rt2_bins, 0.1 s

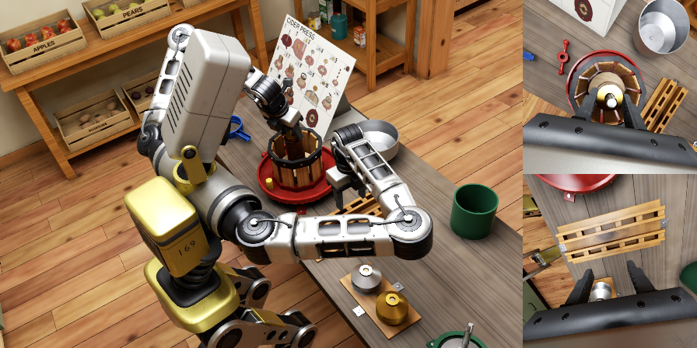R 359 -170 154, 0 1 -100, 99 -16 0, 60. L 398 101 203, 33 6 -94, 18 -98 0, 42. Base. Camera -253 -817 1139, 36 63 -69, 78 -61 -16

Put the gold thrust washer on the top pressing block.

0 128 128 128 128 128 128 117 128 128 128 128 128 128 111 128 128 128
